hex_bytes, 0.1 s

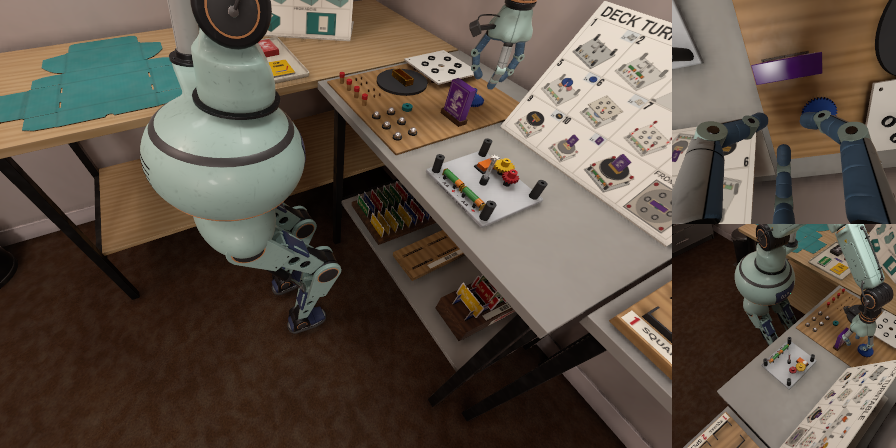R 380 367 769, 1 100 0, 24 0 97, 42, tips 0 -29 146, 26 15 146, -25 14 146. Base. Camera 1278, 1 77 64, 100 -2 0

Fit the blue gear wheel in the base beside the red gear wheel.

8318EF87A80C800835B38800800800800800800800800800800800800
